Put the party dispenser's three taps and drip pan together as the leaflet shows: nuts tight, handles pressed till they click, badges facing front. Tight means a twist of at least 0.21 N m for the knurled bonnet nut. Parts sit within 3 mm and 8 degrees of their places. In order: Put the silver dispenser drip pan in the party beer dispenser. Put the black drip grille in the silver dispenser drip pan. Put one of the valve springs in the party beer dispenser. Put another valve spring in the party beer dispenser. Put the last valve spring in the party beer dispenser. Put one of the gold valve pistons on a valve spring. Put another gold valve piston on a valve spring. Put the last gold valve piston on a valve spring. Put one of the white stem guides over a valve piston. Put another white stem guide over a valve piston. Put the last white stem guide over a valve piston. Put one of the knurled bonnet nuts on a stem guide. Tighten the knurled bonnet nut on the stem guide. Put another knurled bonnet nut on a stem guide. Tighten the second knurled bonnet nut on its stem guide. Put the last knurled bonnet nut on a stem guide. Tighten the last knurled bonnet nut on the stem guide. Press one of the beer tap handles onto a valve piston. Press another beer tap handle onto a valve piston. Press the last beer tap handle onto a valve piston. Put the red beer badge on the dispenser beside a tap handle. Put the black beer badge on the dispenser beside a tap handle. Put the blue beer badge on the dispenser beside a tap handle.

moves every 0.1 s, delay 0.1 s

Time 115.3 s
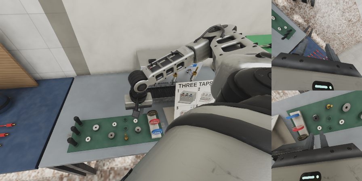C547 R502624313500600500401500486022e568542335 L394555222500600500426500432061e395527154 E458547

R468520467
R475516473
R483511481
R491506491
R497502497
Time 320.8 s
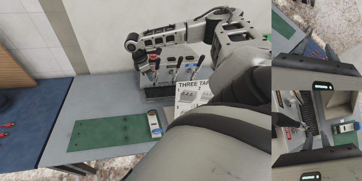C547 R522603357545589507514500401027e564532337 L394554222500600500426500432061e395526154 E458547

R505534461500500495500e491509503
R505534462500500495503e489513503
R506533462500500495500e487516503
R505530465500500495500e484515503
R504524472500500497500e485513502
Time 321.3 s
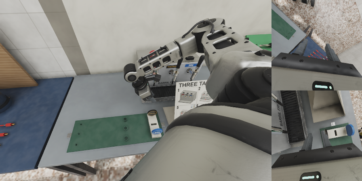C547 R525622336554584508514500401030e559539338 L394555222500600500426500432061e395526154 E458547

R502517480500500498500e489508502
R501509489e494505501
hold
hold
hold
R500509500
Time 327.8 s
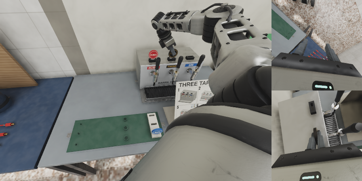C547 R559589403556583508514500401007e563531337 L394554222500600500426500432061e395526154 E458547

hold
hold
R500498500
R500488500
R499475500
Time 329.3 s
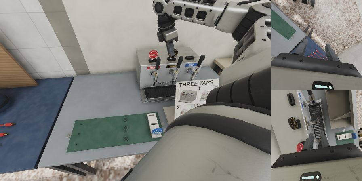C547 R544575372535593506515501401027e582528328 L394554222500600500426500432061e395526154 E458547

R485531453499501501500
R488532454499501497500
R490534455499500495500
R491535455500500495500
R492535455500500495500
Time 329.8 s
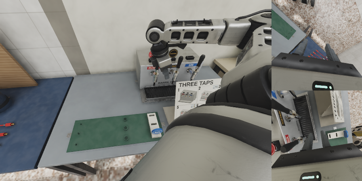C547 R537592348538592506514501401027e586533325 L394554222500600500426500432061e395526154 E458547

R492534456500500494500
R492534457500500494500
R492534457500501495503e469503517
R492534457500501495500e462504520
R493533457500500495500e456511518
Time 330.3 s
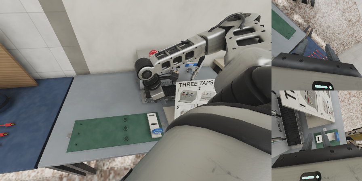C547 R533611324548588507514501401030e575534332 L394554222500600500426500432061e395526154 E458547

R493533458500500495500e453520515
R493531460500500495500
R494525468500500496500
R495517477500500498500
R498509488
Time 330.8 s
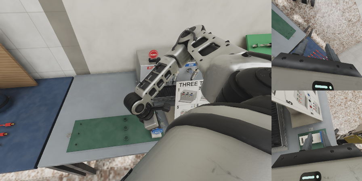C547 R530626303556583508514500401030e550544339 L394554222500600500426500432061e395526154 E458547

hold
hold
hold
hold
hold
R499509500500500499500
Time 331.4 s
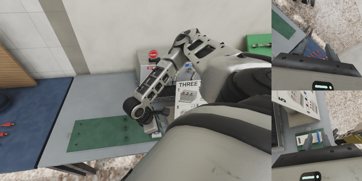C547 R530628302555583508514500401030e547547339 L394554222500600500426500432061e395526154 E458547

R499518499
R500523499
R500524500
R500522500e503519495
R500518500e504515496
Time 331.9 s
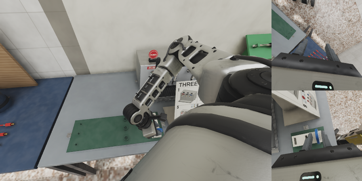C547 R530638301556582508514500401030e543552338 L394554222500600500426500432061e395526154 E458547

R500511500
hold
hold
R500500500500500501470
hold
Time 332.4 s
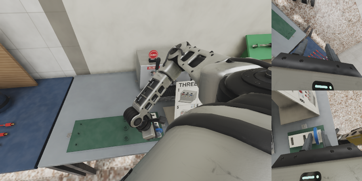C547 R530642301556582508514500401030e544557337 L394554222500600500426500432061e395526154 E458547

hold
hold
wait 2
R500488500
R501475502
R503465511
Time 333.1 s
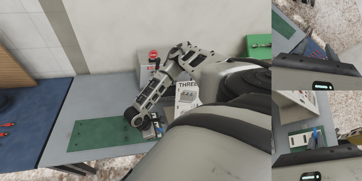C547 R530640301556583508514500401007e545556337 L394554222500600500426500432061e395526154 E458547

R506461522
R508463532
R510466539
R510468542
R510469543
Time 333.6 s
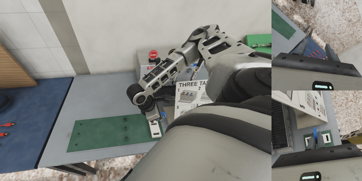C547 R533621315555583508514500401007e561542337 L394554222500600500426500432061e395526154 E458547

R511469543
R511468542
R510468542
R510469542
R511469542
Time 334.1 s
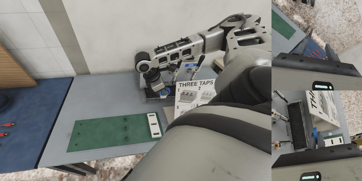C547 R538603338555583508514500401007e576535332 L394554222500600500426500432061e395526154 E458547

R511469542
R510469542e501489498
R510469542e497489501
R510468542501500499500
R510469542
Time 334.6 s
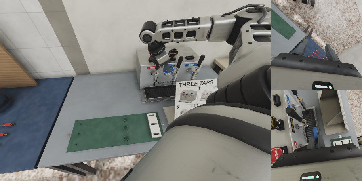C547 R543586361555583507514500401007e579530330 L394554222500600500426500432061e395526154 E458547

R510469543
R511469543
R515471542
R520475541
R530485536
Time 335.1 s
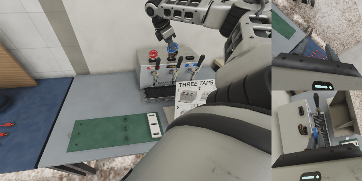C547 R550570384556583507513500401007e573526332 L394554222500600500426500432061e395526154 E458547

R540496529
R546509518
R548519508
R547523502
R544523499
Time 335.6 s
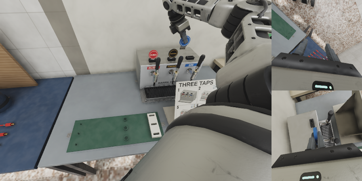C547 R571570397556583508514500401007e577527331 L394554222500600500426500432061e395526154 E458547

R535519498
R524513499
R512507500
hold
hold
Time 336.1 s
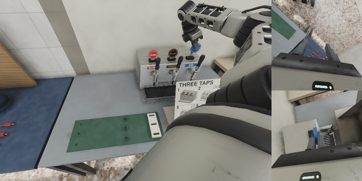C547 R587578397556583508514500401007e585532326 L394554222500600500426500432061e395526154 E458547

hold
R503501509
R505503518e483492511
R505507521e479494514
R505508520e479498513
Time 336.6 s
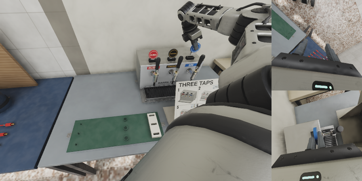C547 R589579402556582508514500401007e581530328 L394554222500600500426500432061e395526154 E458547

R503512513
R501513506
R500512502
R499510501
R499506500
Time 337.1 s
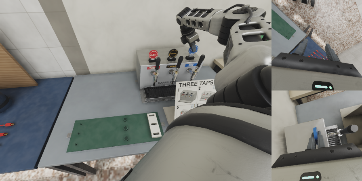C547 R590586407556582508514500401007e574531332 L394554222500600500426500432061e395526154 E458547

hold
hold
R500500500
R500501500
R500505500
R500508500
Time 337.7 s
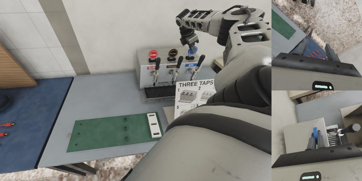C547 R589587407556582508514500401007e574532333 L394554222500600500426500432061e395526154 E458547

R500506500
R500502500500500500517
hold
R500500500
hold
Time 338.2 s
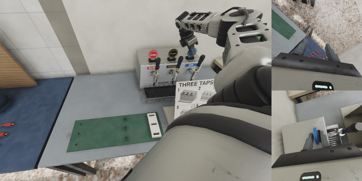C547 R589589407556582508514500401024e574532333 L394554222500600500426500432061e395526154 E458547

R500499500
R500491500
R499481500500500501503
R496473500499500502500
R493469499499500504513
R487469498499500509500
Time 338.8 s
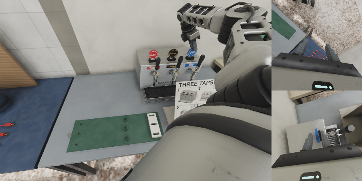C547 R588580407554584507514500401037e574530332 L394554222500600500426500432061e395526154 E458547

R484472497498500513508
R482474498498500514500
R482475499499500513505
R485480498499500510500
R490486498499500507500
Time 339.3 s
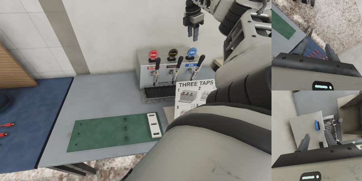C547 R580565406534594505514501401050e573525332 L394554222500600500426500432061e395526154 E458547

R495493500
hold
hold
hold
hold
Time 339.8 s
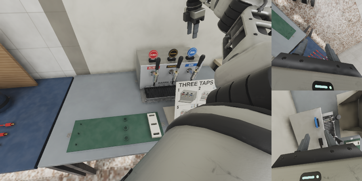C547 R578563405530595504514500401050e572523333 L394554222500600500426500432061e395526154 E458547

hold
hold
hold
hold
hold
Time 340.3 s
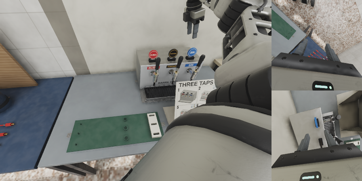C547 R578563405530595504514500401050e572524333 L394554222500600500426500432061e395526154 E458547

done
